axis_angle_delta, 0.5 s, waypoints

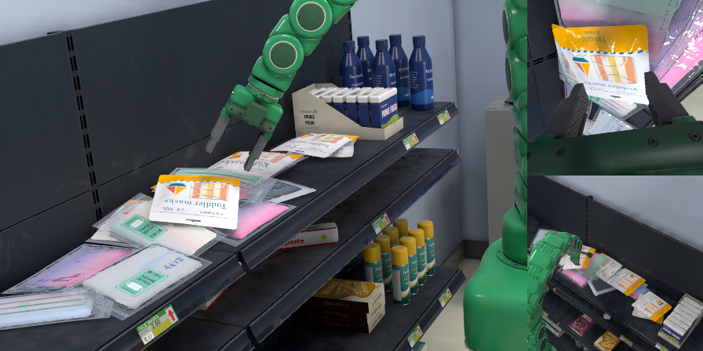R 579 214 134, 47 29 -83, -69 -47 -55, 68. Camera -266 1478 521, 50 -82 -27, -86 -50 -10

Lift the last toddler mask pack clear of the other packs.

position: -0.7 2.9 -5.9; rotation: -0.46 -0.46 -0.76 8.1; gripper: 7.6
